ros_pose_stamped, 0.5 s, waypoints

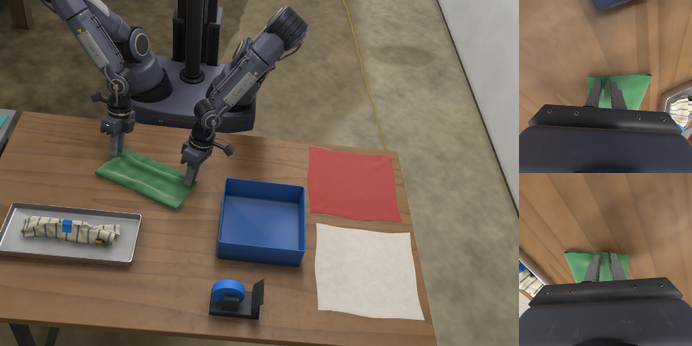R 358 -186 25, 29 -7 -96, -88 38 -29, 19. L 446 49 26, 25 -16 -96, 88 -37 29, 18. Base. Camera 1541 139 1248, -68 7 -73, -3 99 12
right_pose: {position: {x: 0.3576, y: -0.1862, z: 0.0254}, orientation: {x: -0.546, y: 0.825, z: -0.108, w: 0.102}}
right_gripper: {position: 0.0195}
left_pose: {position: {x: 0.4458, y: 0.0494, z: 0.0259}, orientation: {x: 0.825, y: 0.545, z: 0.059, w: 0.137}}
left_gripper: {position: 0.0185}
base: {forward: 0.0000, left: 0.0000, turn_left: 0.000}

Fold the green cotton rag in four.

right_pose: {position: {x: 0.3241, y: -0.1707, z: 0.0258}, orientation: {x: -0.553, y: 0.832, z: -0.025, w: 0.047}}
right_gripper: {position: 0.0225}
left_pose: {position: {x: 0.4118, y: 0.0645, z: 0.0262}, orientation: {x: 0.834, y: 0.549, z: 0.003, w: 0.056}}
left_gripper: {position: 0.0215}
